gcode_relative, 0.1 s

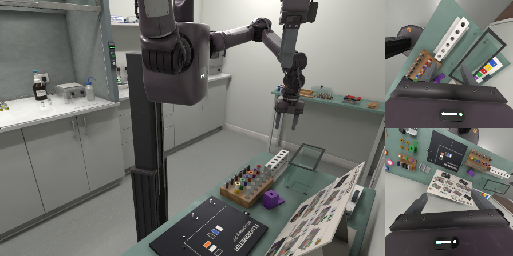R 392 -267 586, 0 0 -100, 0 100 0, 110. L 473 198 251, 0 0 -100, 99 16 0, 60. Base. Camera 348 -857 639, -26 89 -38, 96 29 2

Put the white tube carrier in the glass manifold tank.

T2 G91 G1 X-1.0 Y4.7 Z-19.3 A0.1 B0.0 C-4.2 S60.3
